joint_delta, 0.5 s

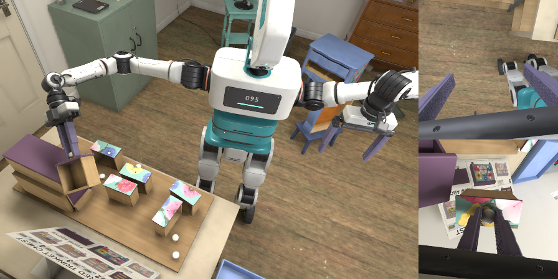R joints 118 104 -104 78 -50 72 -17, 440 -573 325, 69 46 -55, -7 80 59, 23. L joints 157 55 -119 103 -49 110 -135, 340 300 467, 0 0 -100, 0 -100 0, 128. Torso joints 397. Base. Camera 944 -82 1106, -65 -4 -75, -16 98 8

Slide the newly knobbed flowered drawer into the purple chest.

R753821365447703503001477 L500501499501499499500500 B500500500
